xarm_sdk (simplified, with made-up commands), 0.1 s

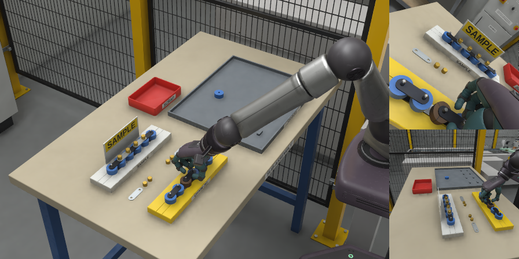R 528 303 37, 0 0 -100, 100 -8 0, 12, tips 18 28 106, 17 66 108, 7 43 74, -10 40 66, -22 39 59. Camera -27 1287 1125, 37 -68 -63, -88 -48 0
arm.set_servo_cartesian([527.6, 303.1, 36.9, -180.0, -0.2, 85.1])
arm.set_gripper_position(107)
arm.move_thumb(17.7, 27.6, 106.4)
arm.move_index(17.4, 66.0, 107.5)
arm.move_middle(6.6, 43.5, 74.2)
arm.move_ring(-9.9, 40.4, 66.0)
arm.move_little(-21.8, 39.4, 59.1)

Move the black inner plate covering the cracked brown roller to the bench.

arm.set_servo_cartesian([527.8, 302.8, 36.4, -180.0, -0.1, 85.1])
arm.set_gripper_position(91)
arm.move_thumb(17.7, 30.1, 106.4)
arm.move_index(17.8, 63.4, 107.5)
arm.move_middle(6.6, 43.6, 73.6)
arm.move_ring(-9.9, 40.4, 65.9)
arm.move_little(-21.6, 39.4, 59.2)
